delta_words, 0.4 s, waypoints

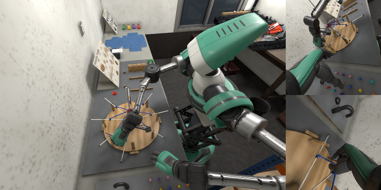R -155 734 351, -40 79 45, -35 33 -88, 4, tips 15 33 125, 16 60 125, 6 44 74, -10 40 66, -21 39 60. L 90 650 181, 0 100 -1, 68 -1 -73, 96, tips 15 12 123, 21 -106 124, 4 -106 125, -12 -107 122, -28 -104 102. Base. Camera 826, -1 73 69, 100 2 0

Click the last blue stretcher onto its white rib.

R left 2 down 2 away 1 close 4t500507500i501493500m500500500r500501500l500500500 L right 0 ccw 1 B500500500
